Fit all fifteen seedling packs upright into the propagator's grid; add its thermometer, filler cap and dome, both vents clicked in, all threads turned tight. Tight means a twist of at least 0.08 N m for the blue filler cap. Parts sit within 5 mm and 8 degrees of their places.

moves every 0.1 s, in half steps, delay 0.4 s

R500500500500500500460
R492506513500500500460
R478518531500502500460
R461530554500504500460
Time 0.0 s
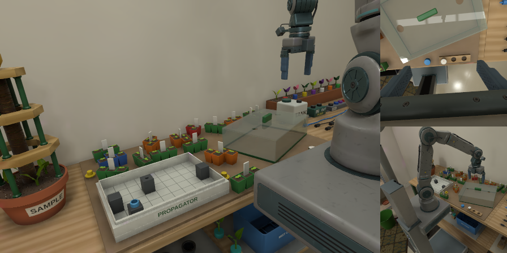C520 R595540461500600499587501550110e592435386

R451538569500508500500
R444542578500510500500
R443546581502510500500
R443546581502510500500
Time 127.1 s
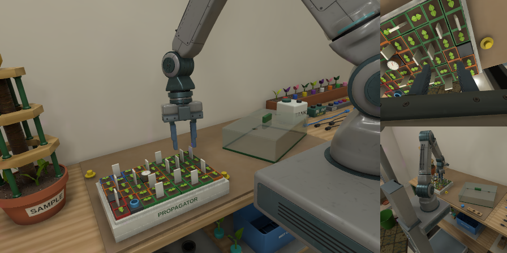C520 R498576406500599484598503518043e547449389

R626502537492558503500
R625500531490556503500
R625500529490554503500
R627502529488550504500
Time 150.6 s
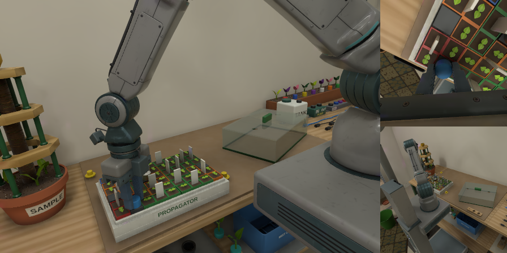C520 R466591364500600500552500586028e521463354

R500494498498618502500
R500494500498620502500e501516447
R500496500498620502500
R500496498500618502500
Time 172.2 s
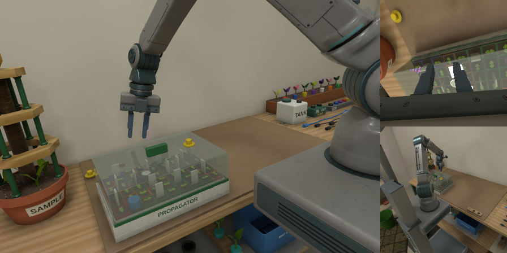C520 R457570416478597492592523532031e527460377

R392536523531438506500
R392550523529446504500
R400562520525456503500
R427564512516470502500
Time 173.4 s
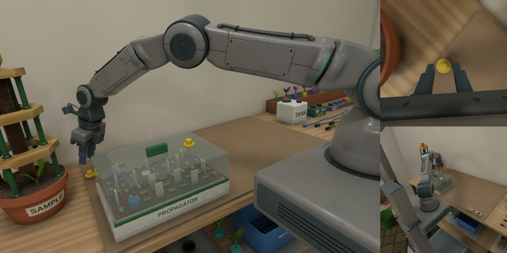C520 R411591426467594509526500597031e504503385

R502544500
R500526500
R500516500
hold
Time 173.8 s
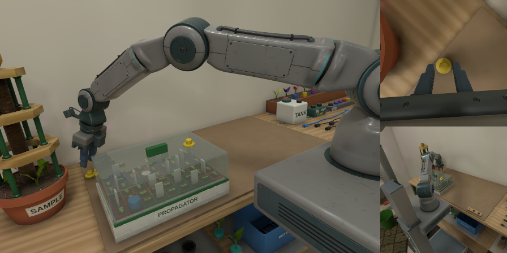C520 R412596426467594509526500596031e504505385

hold
hold
R500498500500500500482
hold
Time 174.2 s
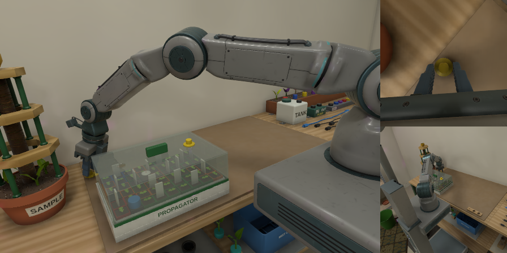C520 R412602426467594509526500596031e503509386

hold
hold
R500500500500500500495
hold
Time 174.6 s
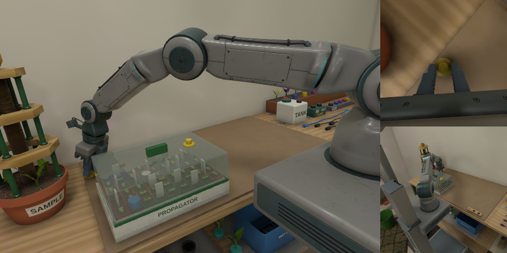C520 R412603426467594509526500596017e503509386

hold
R502472500
R506442497
R512410488
R523402479e520408471
R536402465
R550414451
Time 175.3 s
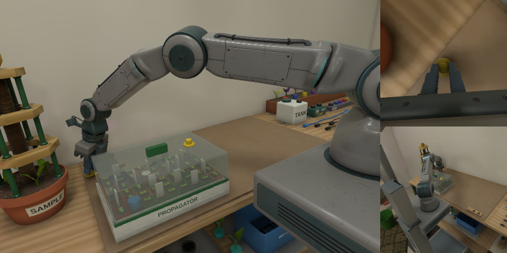C520 R412601426467594509526500596017e503508386

R562430441
R569444432
R574458425500500500500
R576468423
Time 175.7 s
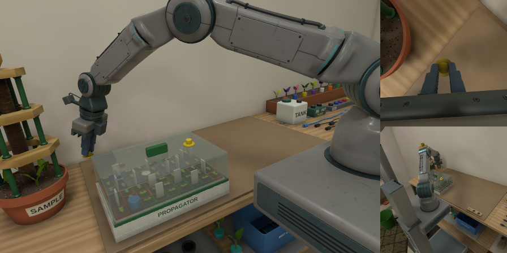C520 R417580420467594509526500597017e508490381

R578476423
R578480421
R578484421498500498500
R574488425
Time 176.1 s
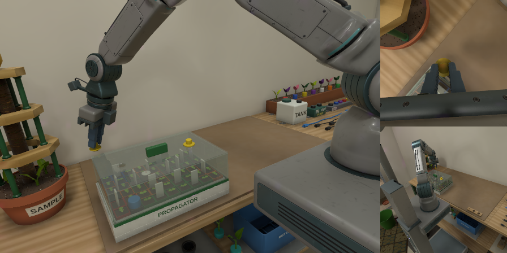C520 R431569406467594510526499597017e518469371

R560498441
R544508455
R523508477
hold
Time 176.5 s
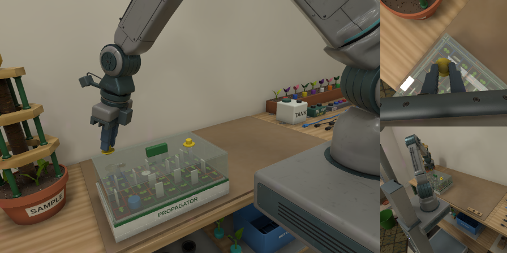C520 R447565389467594509526500597017e529455362

R500500500
hold
hold
hold
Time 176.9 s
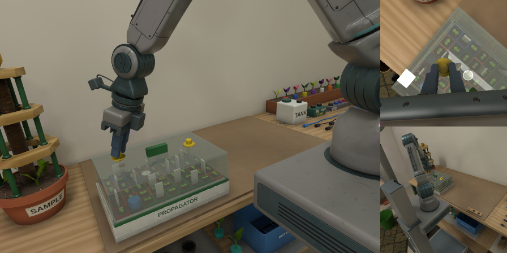C520 R455566382467594509526500597017e535450357

R502506502500502500500
R502512502
R502518500
R502520500
R502520500
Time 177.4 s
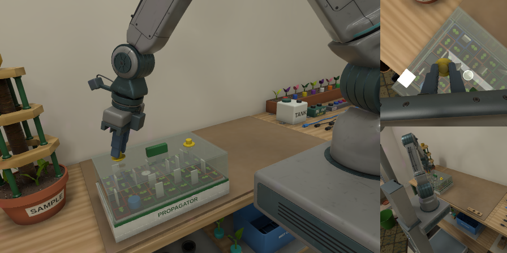C520 R455566382467594509526500597017e535450357

R500518500
R500514500
R500510500
hold
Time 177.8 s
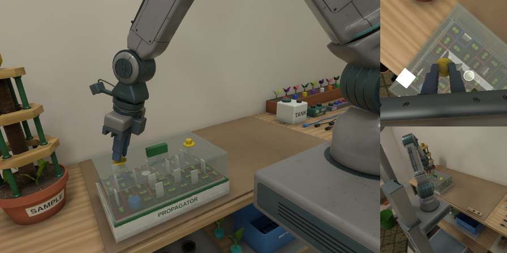C520 R455569382467594509527500596017e534451357

hold
R500514500
R498522500
R496528503
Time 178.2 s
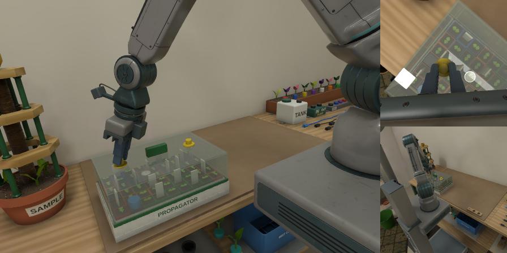C520 R455571382467594509527500596017e533452357

R496532503
R496528501
R498526500
R500516500
R502502500
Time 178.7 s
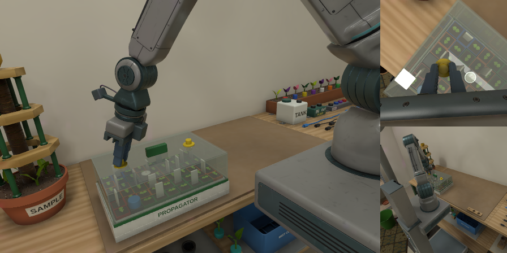C520 R455573382466594509527500596017e532453358

R502494500
R504488499
R502486500
hold
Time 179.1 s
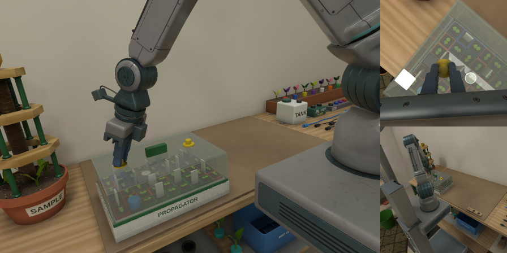C520 R455573382466594509527500596017e532453358

hold
hold
R500502500
R500506500500500500510
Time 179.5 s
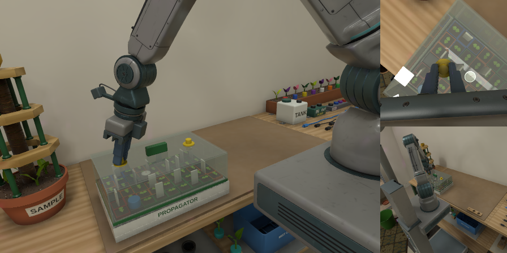C520 R455571382467594509527500596017e533452358

R502506500500500500506
hold
hold
R500496500
R500470500e516490486
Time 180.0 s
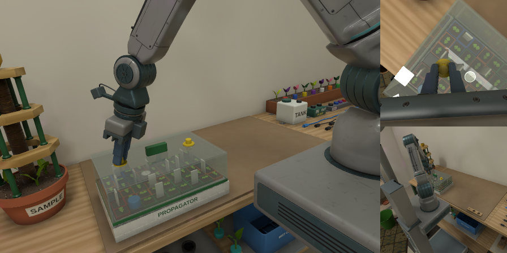C520 R455572382467594509527500596025e533452358

R504436499500500498500
R512406496499500494500
R525392494497500490527
R549400489496500484500
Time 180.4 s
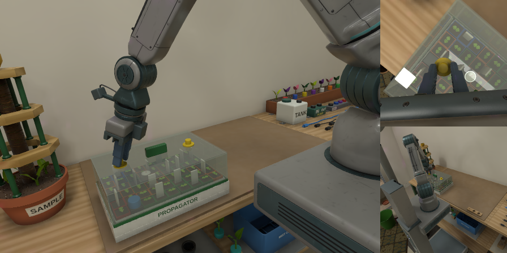C520 R455572382467594509527500596023e533452358

R572416484495500480500
R578446479496500482500
R568472482496500486500
R541492490497500490500
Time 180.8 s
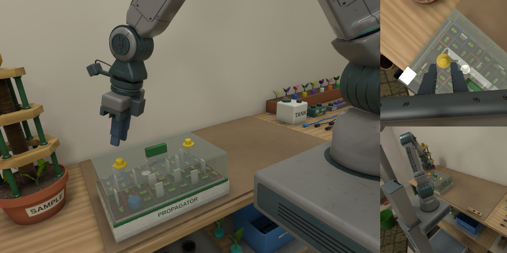C520 R457555381470595508527500596031e542446354

hold
hold
R500502500
hold
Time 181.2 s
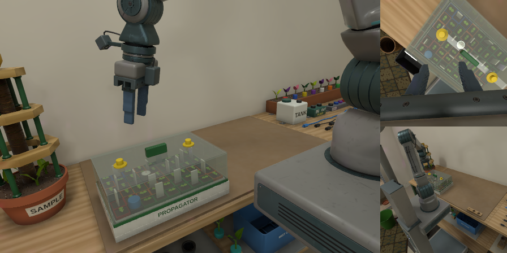C520 R472543377481598505526500596050e556439354

hold
hold
hold
hold
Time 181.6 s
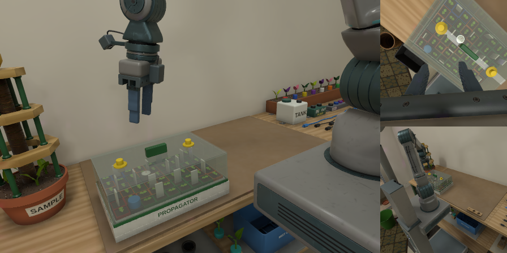C520 R473542377483598505526500596050e556438354

hold
hold
hold
hold
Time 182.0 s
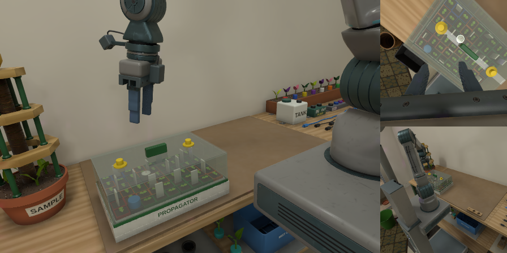C520 R474542377483598504526500596050e556438354

hold
hold
hold
hold
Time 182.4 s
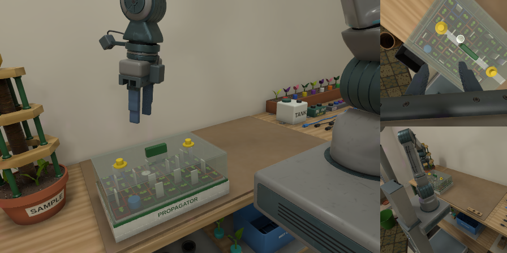C520 R474542377483598504526500596050e556438354

done
